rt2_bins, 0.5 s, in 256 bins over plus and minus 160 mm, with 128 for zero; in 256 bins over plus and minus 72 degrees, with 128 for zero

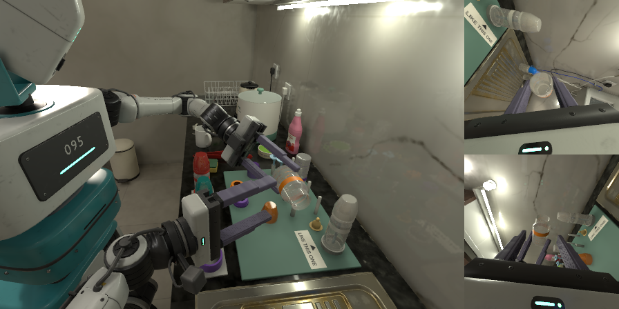R 530 2 274, 77 64 0, 0 0 -100, 80. L 574 83 275, 75 -60 -28, 45 15 88, 55. Base. Camera 498 -359 589, -9 86 -51, 99 12 3

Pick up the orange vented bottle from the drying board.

0 163 157 128 128 129 128 97 128 128 128 128 128 128 150 128 128 128
